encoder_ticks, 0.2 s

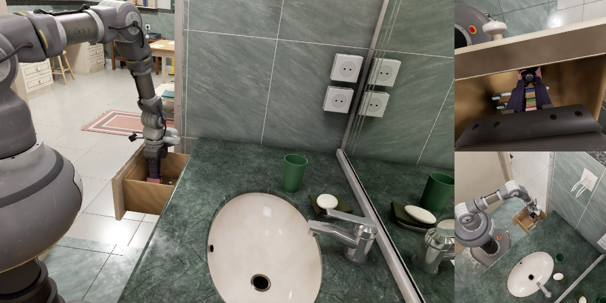R joints -26 76 0 88 2 16 69, 472 214 66, 0 0 -100, 71 71 0, 22. Torso joints 218. Camera 44 -681 677, 59 67 -45, 78 -62 9
1750,2913,2042,3047,2070,2234,2836,22,218

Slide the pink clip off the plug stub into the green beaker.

1763,2913,2038,3037,2067,2241,2830,19,218
